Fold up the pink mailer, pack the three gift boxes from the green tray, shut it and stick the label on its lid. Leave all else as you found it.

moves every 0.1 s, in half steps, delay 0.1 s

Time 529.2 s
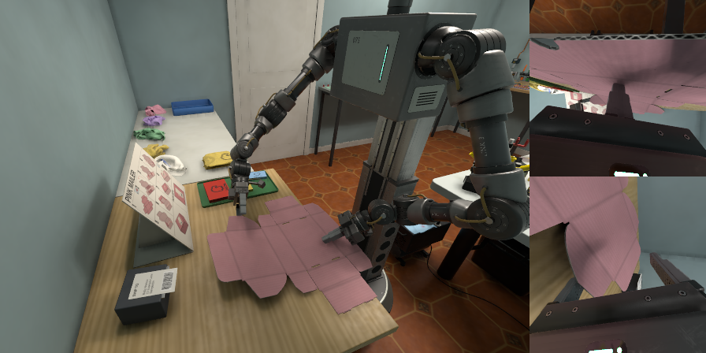C531 R480641414508543410522411459101e509577517 L553659406421561500500501400000e638588359

R549438529494460547460e471480579
R560438535492454552467e469472578 Le489504500
R563448538489454553500e473470567
R567460537485454552500
R568470540485454552494
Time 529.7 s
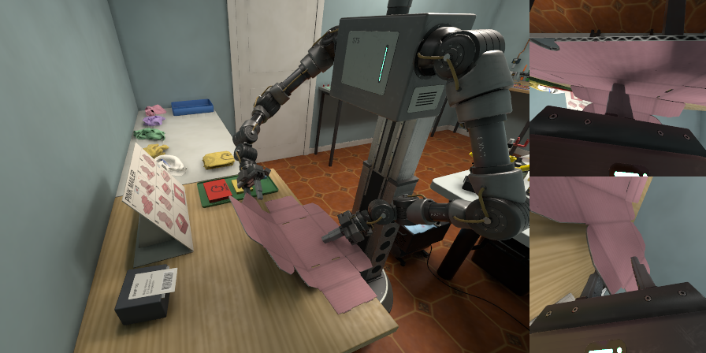C531 R493627423521544413569430482046e503573535 L553659407421561500500500400000e637588359

R572476541485456552500
R577484541483456553500
R581494540481460553500
R583504541480462554500
R587516540479466556500e515502542
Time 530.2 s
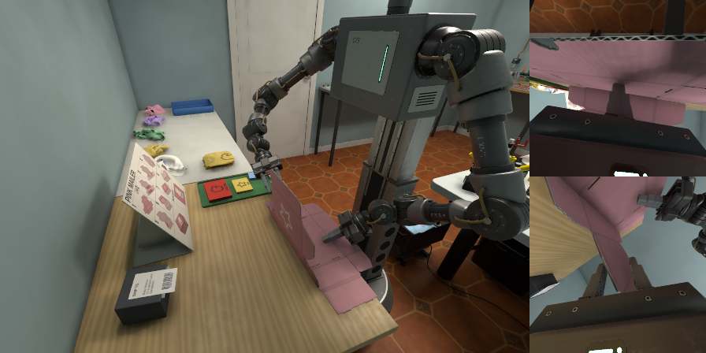C531 R514622434532544416594472522041e501568548 L553659406421561500500500400000e637588359

R586526540478468556500
R582536537478468556500
R575546534478470554500
R562550527480474548500
R547550522483478541500
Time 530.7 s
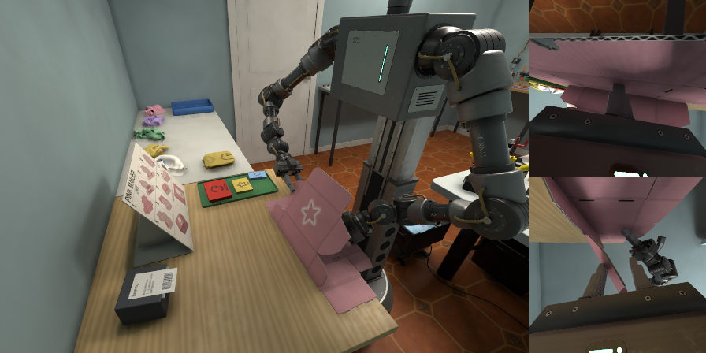C531 R535631444534544417584526548041e508571558 L553659406421561500500500400000e637588359

R535542515486482531500
R524532511492488523500
R513516505495494513500
hold
hold
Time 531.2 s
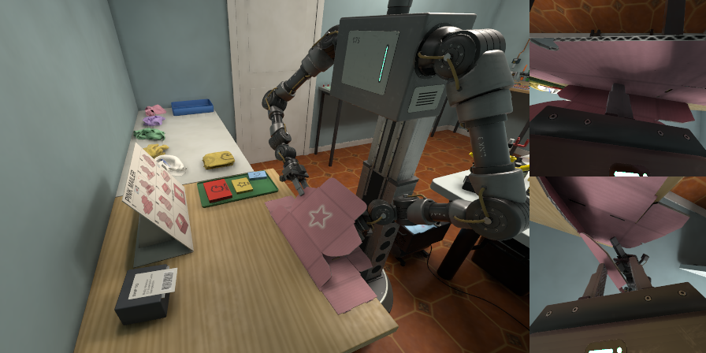C531 R542639448534543416570548553041e513576559 L553659406421561500500500400000e637588359

R495498496503500497500
R484486490507506488500
R468470484511514474500
R448452474518522457500e469476491
R431440466522528446500e463470484
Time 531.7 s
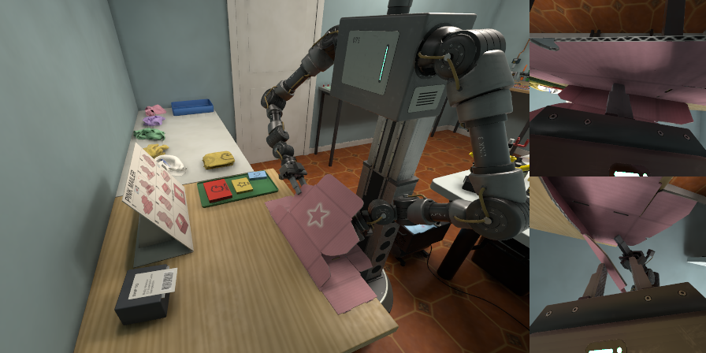C531 R538634446534544417579535550041e511574559 L553659406421561500500500400000e637588359

R418444463524530441500e463470478
R411456463525532439500e469474474
R405472468525534439500e474482471
R401484474524534441510e479488471
R397494490521536442500e485490482
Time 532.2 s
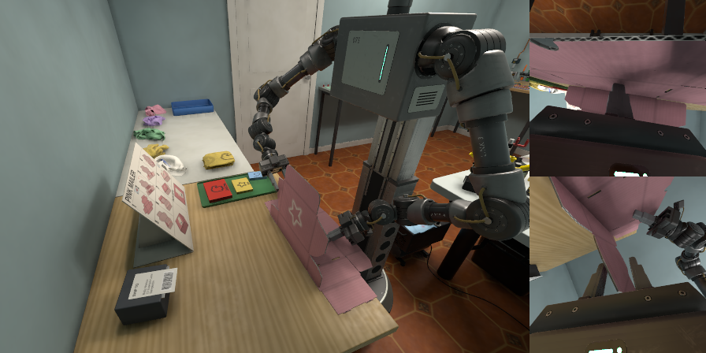C531 R516623437533544416594478526041e503568553 L553659406421561500500500400000e637588359

R401502509520536446500
R418508525516532457500
R440508531511524470500
R468506523505514485500
hold
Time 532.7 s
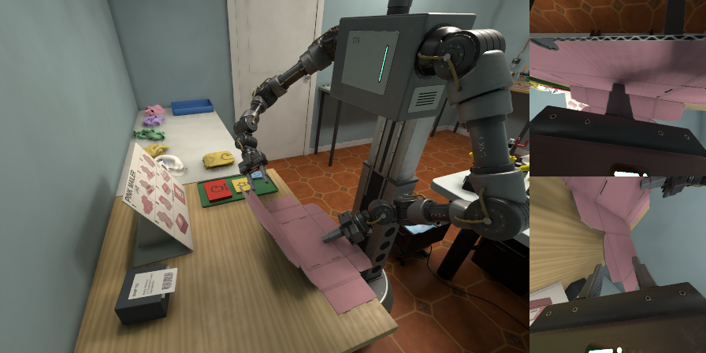C531 R495623442527544414581442496051e501566553 L553659406421561500500500400000e637588359

hold
hold
R499502497
hold
hold
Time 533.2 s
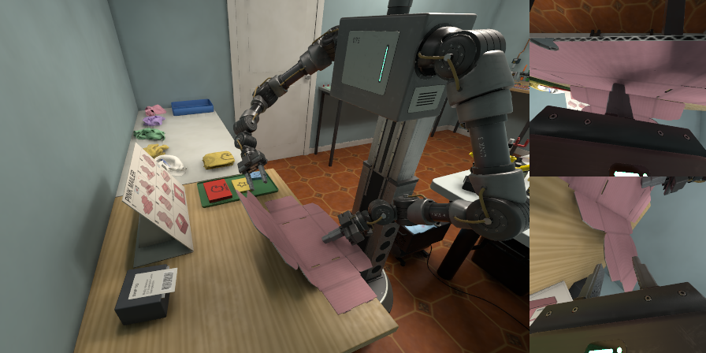C531 R495623442527544414581441495051e501566554 L553659406421561500500500400000e637588359

hold
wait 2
R497502497
R498502495
hold
R499502497501500498500
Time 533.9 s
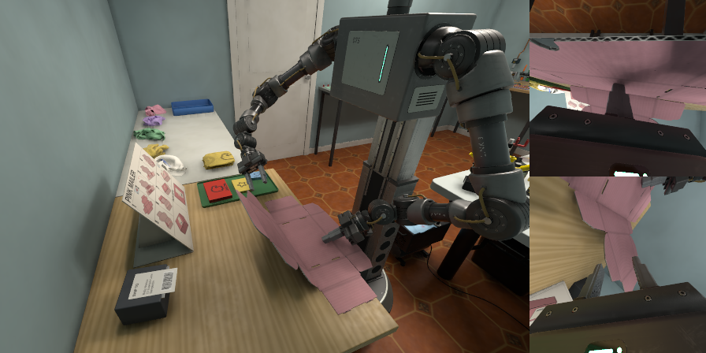C531 R494624442527544414581442495051e501566553 L553659406421561500500500400000e637588359

hold
hold
R511504504504492512460 L504502499
R528506510510482525460 L506486500
R550510516515470540460 L511468506496508494500
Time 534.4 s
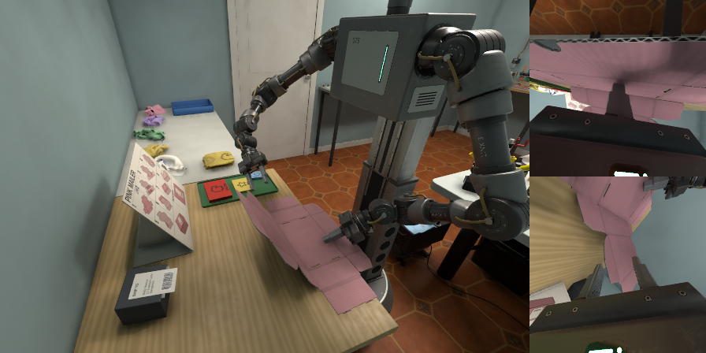C531 R496624442528547416584446497049e501566553 L554658406422562500500500400000e638588359

R563514519519464547460 L524462511492518493500
R569522508521462548472 L542474520488530491500
R569528491522464544500 L551488523486538491500
R570538466524468541500e480496416 L557498525484542490500
R567548446526474535500 L557500525483542489500
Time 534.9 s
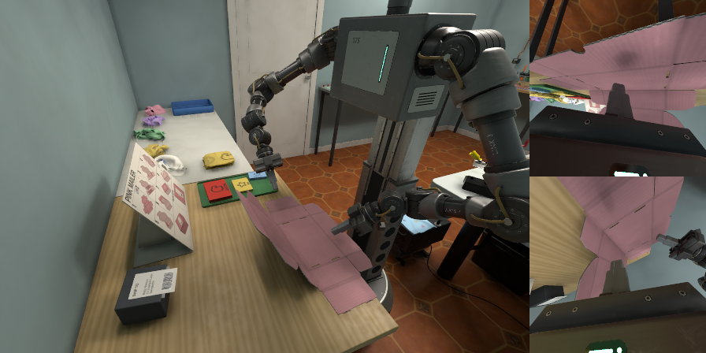C531 R513629443527572436596481520000e496561549 L563652411428568511477491403000e640582352

R567556427528476529500 L557500525483542489500e498474470
R568562418526480527500 L558502523484540490500e495478473
R563568416523484523500 L556516522488532491500
R555572420519488518500 L554528522491522495500
R538566437 L543534518495512496500
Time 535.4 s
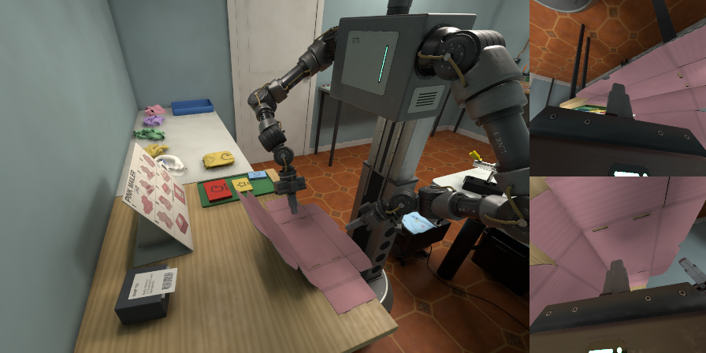C531 R530646424517589458593499536000e498564514 L577654417440576524445482418000e641577345

R521554459503498503500 L527532512
R507532481 L514520509
L504508506500500500500
hold
hold
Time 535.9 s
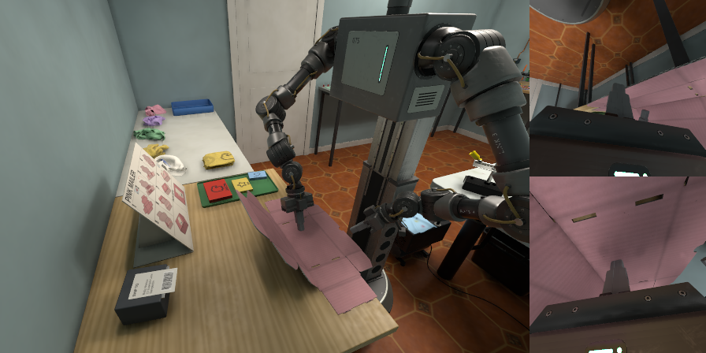C531 R534655416516591461593500538000e507569499 L583659419441577525442482420000e643578348

hold
hold
R499500502 L498500499
R501500504 L497500501
L497500501
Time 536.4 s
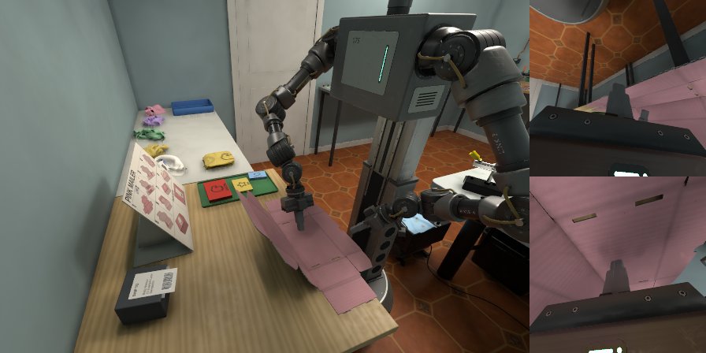C531 R534655416516591461593500538000e507569499 L582659419441577525442482420000e643578348

hold
hold
R502510494 L498510499
R505520491 L494520498
R505526493 L491528495
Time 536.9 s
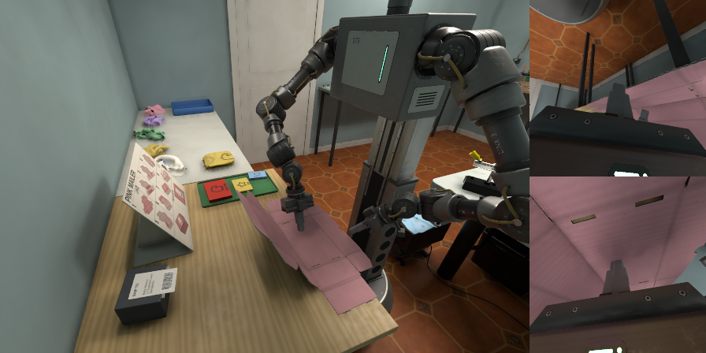C531 R534656415516591461593500538000e507569499 L582661419441577525442482420000e643579348

R501526496 L489530494
R501522498 L487520495
R503514499 L487506495
R502514501 L489492494
L492480493
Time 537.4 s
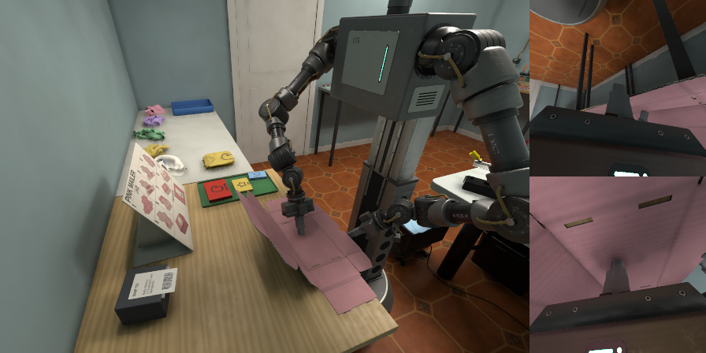C531 R534660415516590460593500538000e510571498 L579665418441577525442482420000e640580349

L488466491
L480454491
R502514501 L466446488
L455444484e476480472
L442448479
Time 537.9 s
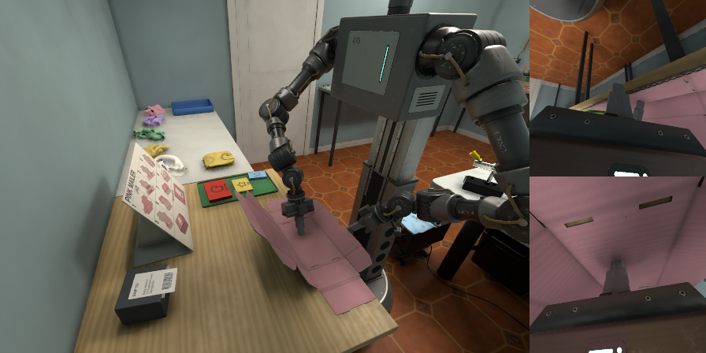C531 R534660414515590460593501537000e510571498 L576655416442578525442482421000e640577345

L434456476
L431472475
L429482472
L429498472
L437510475
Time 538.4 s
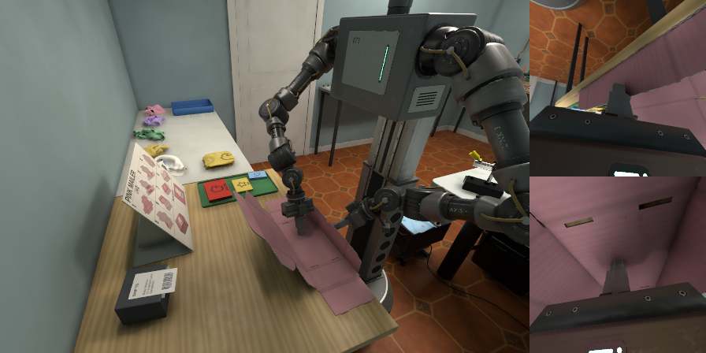C531 R534660414515590460593501537000e510571498 L561647410442578525442482421000e631572338

L450514480
L465512485
L480506491
hold
hold
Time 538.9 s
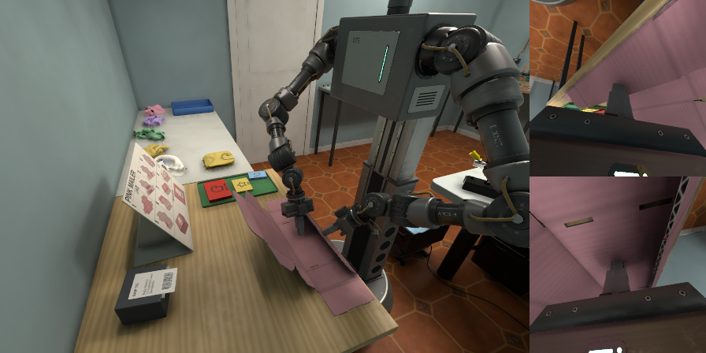C531 R534660414515590460593501537000e510571498 L552650407442577525442482420000e624572337

L498498495
L516492491
L540486485
L569488474e547468481
L586492468
L580498467
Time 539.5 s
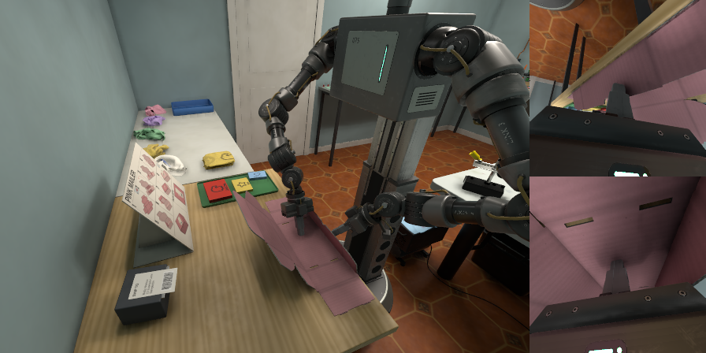C531 R534660414515590460593501537000e510571498 L562647403442577525442482420000e630568334

R504514501 L565504473
R496514499 L550510474
R485514495 L543518471500502500500
R468514488 L524522464501510496500
R453514483502500501500e498484476 L505520457503520492500
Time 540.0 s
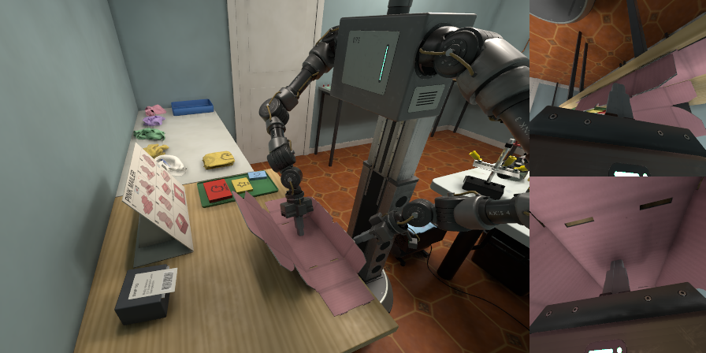C531 R533660414516590460592500538000e510571497 L578649396442577525441482421000e640560331

R446514480 L483518453504528489500
R443514481 L472514456505534487500
R442514483 L466510460505536487500
R444512484 L466508460505536487500
R445512482 L465508457505536487500
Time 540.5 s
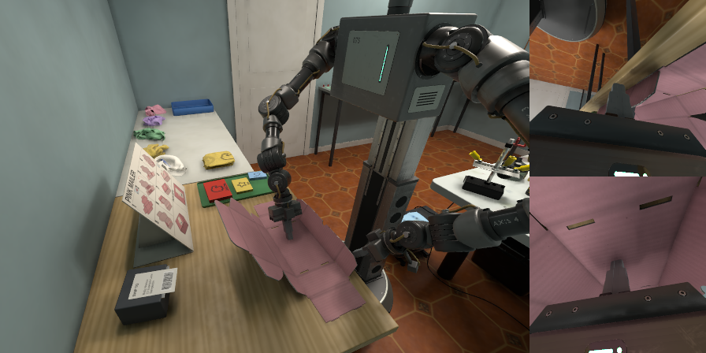C531 R522660409517590461592499538000e509567491 L573653385458581542421490440000e633551324

R447512483 L466510458505536487500
R454512485 L471508464504530489500
R466512490 L477504475503520491500
R478512496 L490502488502510494500
L497502497501504498500
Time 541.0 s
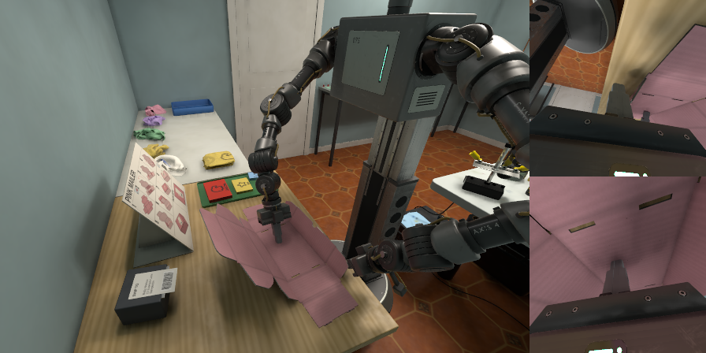C531 R512660405517590461592499538000e511564484 L566654376478582553408500461000e620550322

hold
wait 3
L496502499
L496502501
L496502501
L496502499
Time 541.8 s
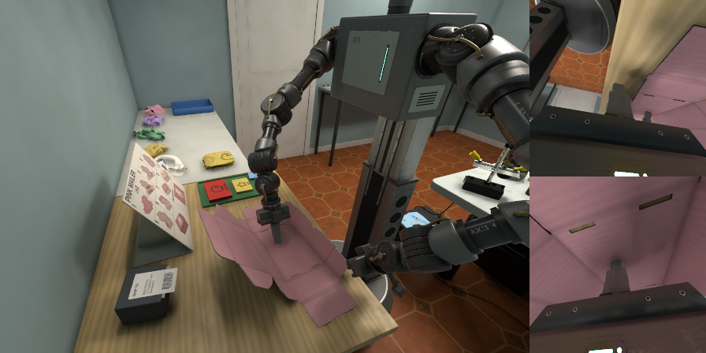C531 R512660405517590461592499538000e511564483 L566654376478582553408500462000e619550322

hold
hold
L481498493500496500500
R496512501 L463494484500492500500
L444488479500490500500e473496499
R497512501 L428486480498490499500
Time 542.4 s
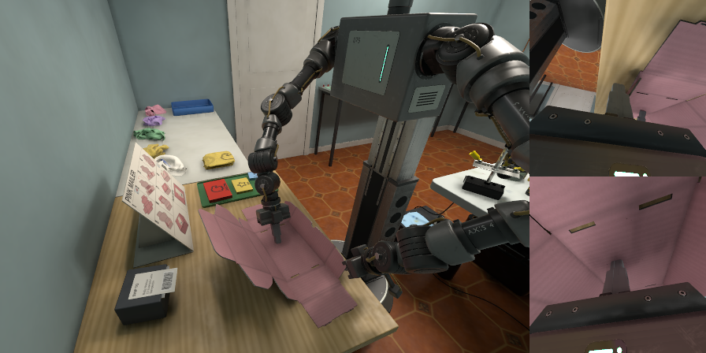C531 R512660405517590461592500538000e511564483 L562654374476582552409500459000e618550323

L422486493498494495500
R498512499 L422488510495498490500
L433490531487500478500
L448492549479502469500
L469500561477504464500
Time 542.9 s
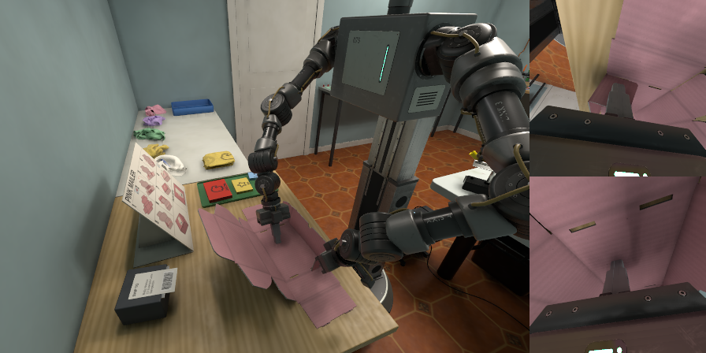C531 R512660405516591461593500538000e511564483 L544650377484587546411507455000e603551324

L486510567477506464500
L498520563482506474500
L506524553489504483500
L513524539
L511516523
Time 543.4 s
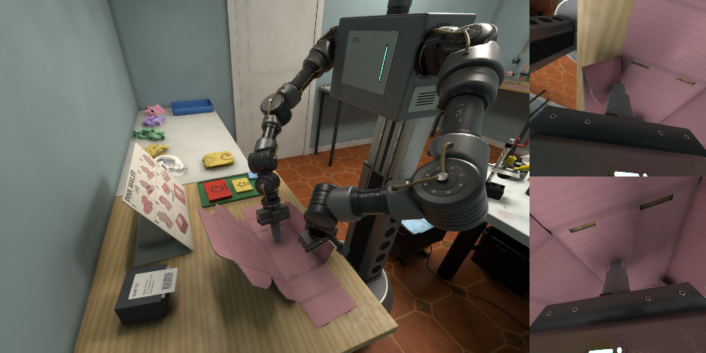C531 R512660405516590461592500538000e512564483 L542653392506594532412521456000e580557336

L507508511
L501504504500500500500
hold
L494500498
L476492483498500510500e502486490
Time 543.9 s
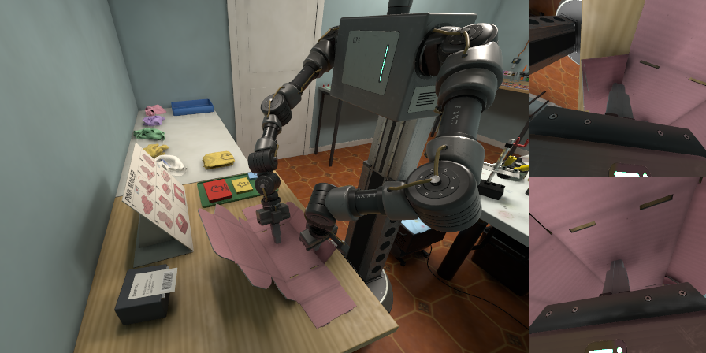C531 R512660405516591461592500538000e512564483 L543655394507595532412521456000e579559338

L454482462497498520500
L443476434500498530500
L443476411507498534500
L467484392517498530500
L491496380524498522500
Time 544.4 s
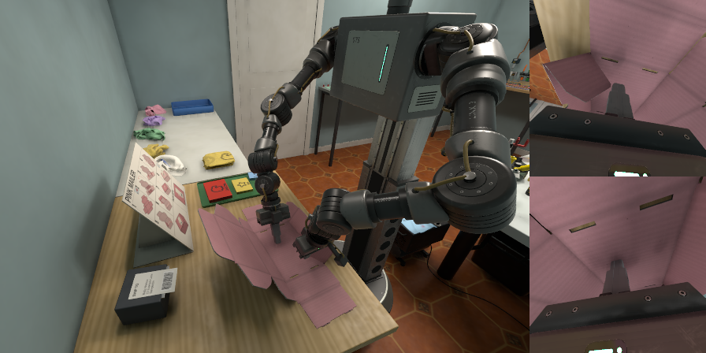C531 R512660405516590461592500538000e512564483 L531650380486593534411502455000e585554331

L498506372520500514500
L490510371512500507500
L469514382
L449518400502500501500
L421520443500500506500
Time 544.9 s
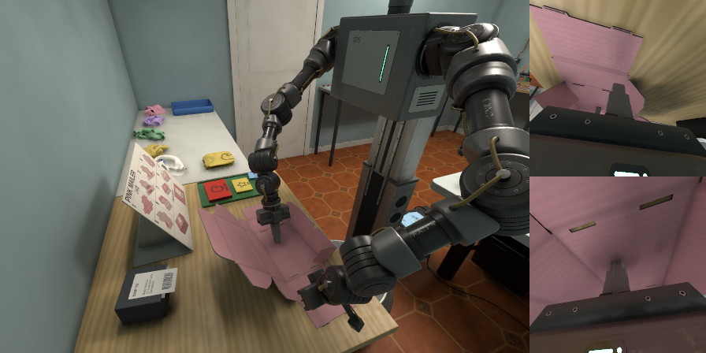C531 R512660405516591461592500538000e512564483 L528651348478586545411500455000e591550327

L406520485500500513500
L426514526499500519500
L463504548500500523500
L517492547500500517500e573500463
L548482556
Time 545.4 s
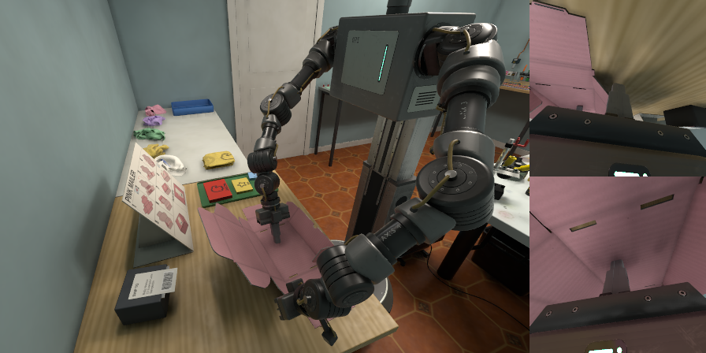C531 R511660405516591461592500538000e511563483 L513654348466582545411487455000e580555334

L555476560499498502500
L542478566494498498500
L517484570484498496500
L495490571472496494500
L472500566464494493500
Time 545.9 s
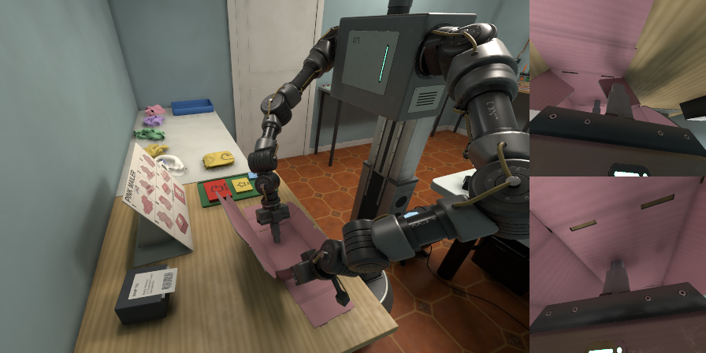C531 R511660405516591461593500538000e511564483 L522648365465586538412484456000e596552327

L455514558462494493500
L447528545470494495500
L452536532480496497500
L466532517490498498500
L478524507
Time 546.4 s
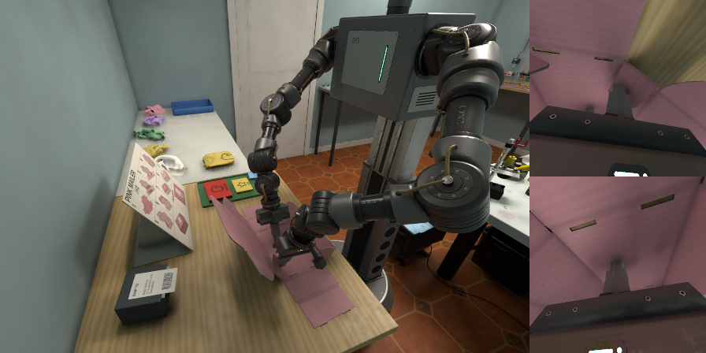C531 R511660405516591461593500538000e511564483 L512654377468594513413476457000e581558336

L489514500e484502509
hold
hold
L503500499501500498500
L521490506505500491500
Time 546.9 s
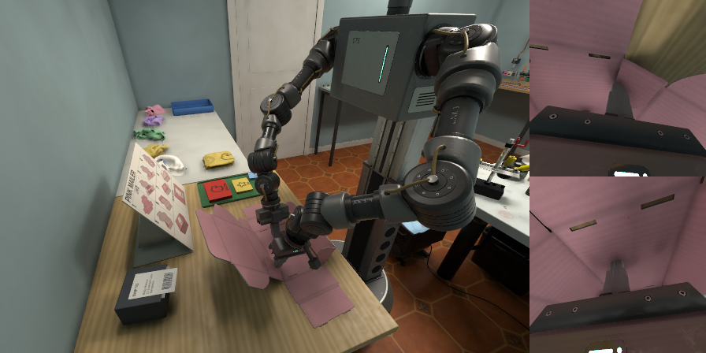C531 R511660405516591461593500538000e511564483 L510656378468594512413476457000e578559338

L546480513508500484500
L573466516513498475500
L588458509515494471500
L584462473510486472500
L573474435504476478500
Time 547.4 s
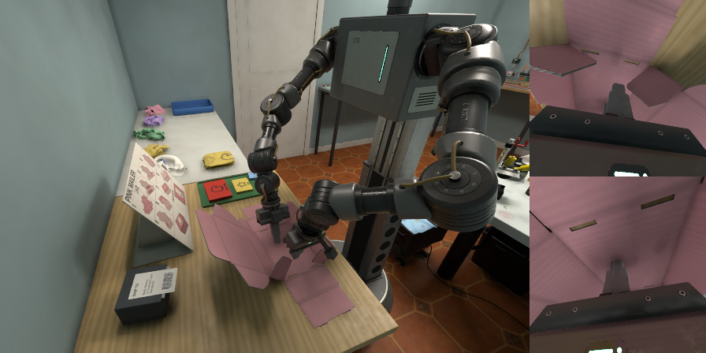C531 R511660405516591461593500538000e511564483 L526648380484597520412495453000e581555334

L558488404496466482500
L555504390489456483500e543472471
L553514383483448483500
L555522386478446484500
L554530392480448484500
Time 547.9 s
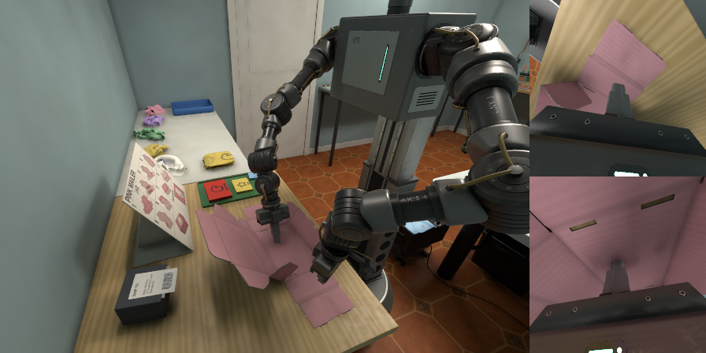C531 R511660405516591461593500538000e511563483 L542647354494600508436502424000e593548325

L551536401483456488500
L536540426488474491500
L520538456
L507524481
hold
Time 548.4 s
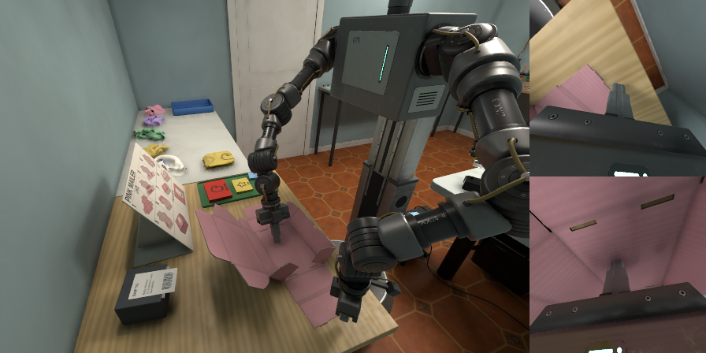C531 R511660405516591461593500538000e511563483 L552656336502600497457498410000e598550325

hold
hold
L494510498
L488518498500502500500
L485524499500504500500
L483526500500504500500
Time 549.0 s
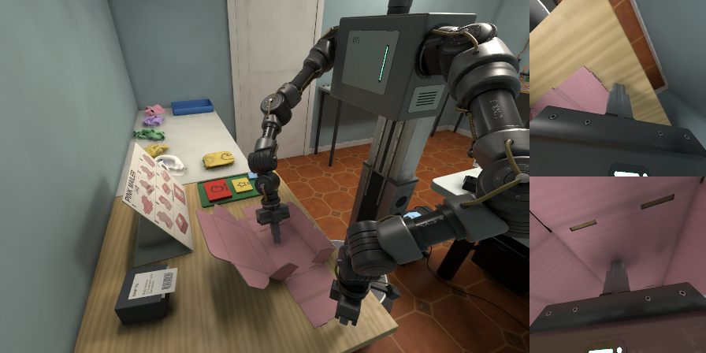C531 R511660405516591461593500538000e511564483 L551658335501600497457498410000e597551326

L489522500
L493514502
L496506505
L493506508
L491506514
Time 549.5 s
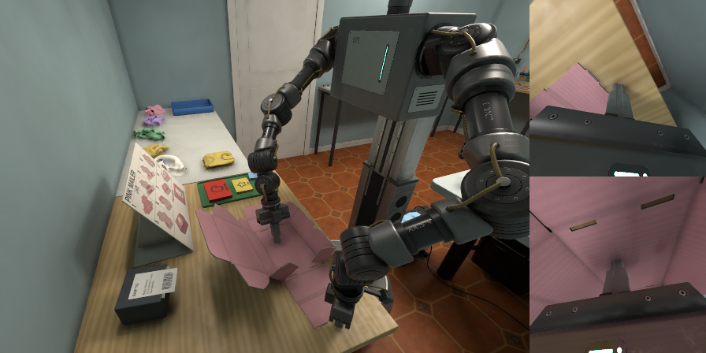C531 R511660405516591461593500538000e512563483 L549661336501600496455497411000e594554328

L490506516
L491506514
hold
hold
L493498508
L492490510504502501500
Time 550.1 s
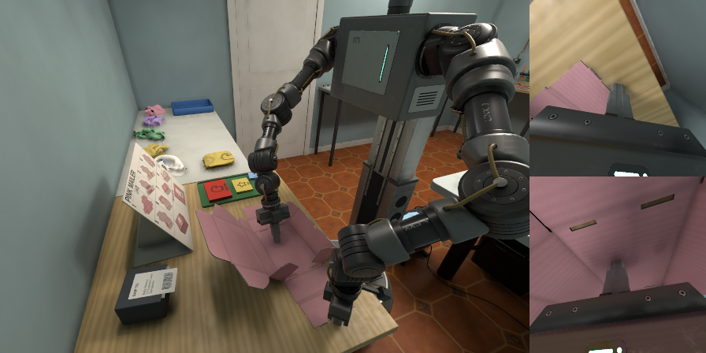C531 R511660405516591461593500538000e511564483 L548661337502600495455497411000e594554328

L491478512
L491468514508500503500e503478486
L489460517515500505500
L485458522526502511500
L482456532540504519500
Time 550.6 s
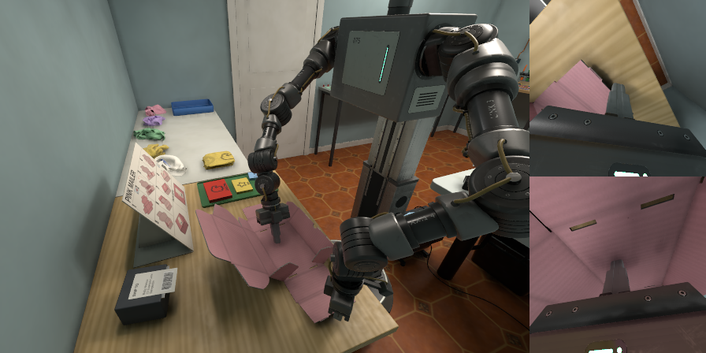C531 R511660405516591461593500538000e511564483 L548655338500600499455500411000e595550325

L477456539552510527500
L472458547552526534500
L466464553545538540500
L462478563534548542500
L463490567522550540500
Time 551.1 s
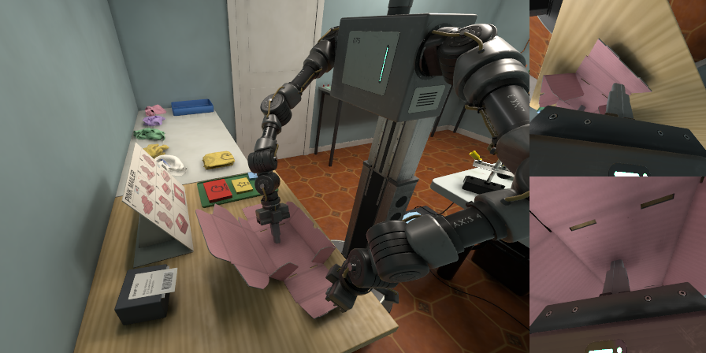C531 R511660405516591461593500538000e511564483 L542644348481590539438520424000e605546321

L467504573510548536500
L471512573501542532500
L475516568494528521500
L477514558492516510500
L480512542491506501500e472508511
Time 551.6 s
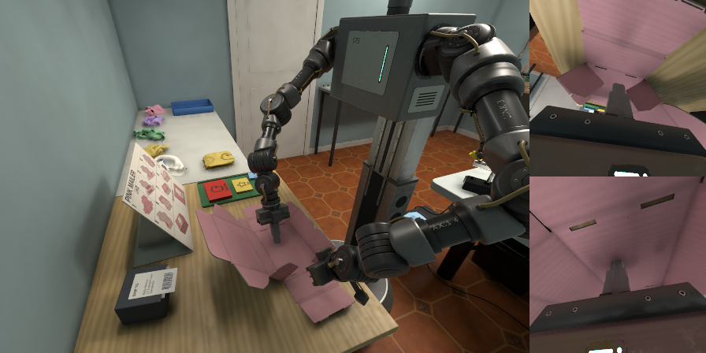C531 R511660405516591461593500538000e511564483 L534645367475580554411502455000e602551324

L485508529492502497500
L491504512
L499504504
hold
hold
